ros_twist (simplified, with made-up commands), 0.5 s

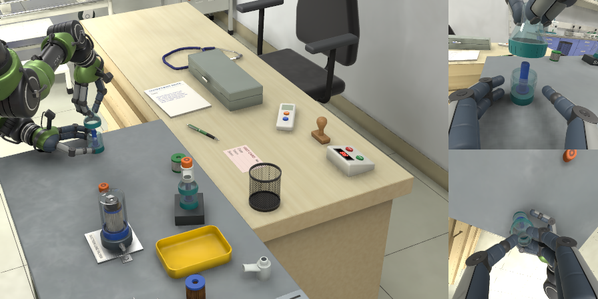R 476 147 127, -9 -3 -100, -94 -34 9, 11, tips 0 -15 144, 12 13 146, -12 13 146. L 461 153 25, 85 -49 -21, -50 -87 0, 61, tips 0 40 145, 12 -38 147, -12 -38 147. Camera -187 -1314 976, 51 67 -53, 79 -61 -1

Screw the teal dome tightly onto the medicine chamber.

right_twist: {linear: {x: 0.000, y: 0.000, z: 0.000}, angular: {x: 0.00, y: 0.00, z: 0.00}}
right_gripper: {position: 0.000}
right_thumb: {thumb_x: 0.000, thumb_y: 0.000, thumb_z: 0.000}
right_index: {index_x: 0.000, index_y: 0.000, index_z: 0.000}
right_middle: {middle_x: 0.000, middle_y: 0.000, middle_z: 0.000}
left_twist: {linear: {x: 0.006, y: -0.004, z: -0.002}, angular: {x: 0.00, y: 0.00, z: 0.00}}
left_gripper: {position: 0.054}
left_thumb: {thumb_x: 0.000, thumb_y: -0.010, thumb_z: 0.000}
left_index: {index_x: 0.000, index_y: 0.009, index_z: 0.000}
left_middle: {middle_x: 0.000, middle_y: 0.009, middle_z: 0.000}
